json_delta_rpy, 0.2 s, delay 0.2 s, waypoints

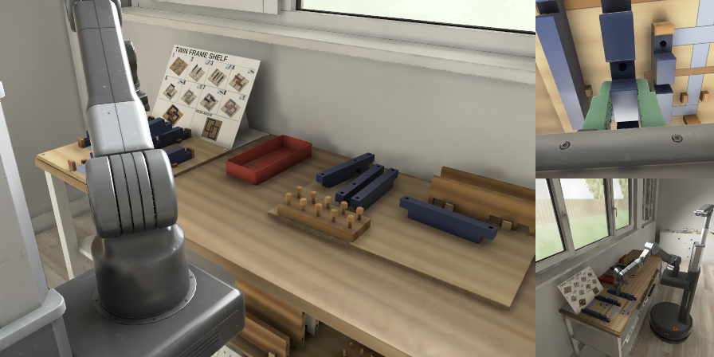R 464 573 110, 6 1 -100, 0 100 1, 24. Base. Camera -291 -557 609, 69 57 -44, 64 -77 0

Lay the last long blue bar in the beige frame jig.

{"arm": {"position": {"x": 0.2, "y": 2.7, "z": -1.8}, "rotation": {"roll": -0.2, "pitch": 0.0, "yaw": -0.4}, "grip": 0.00}, "base": {"forward": 4.8, "left": 89.9, "turn_left": 0.3}}
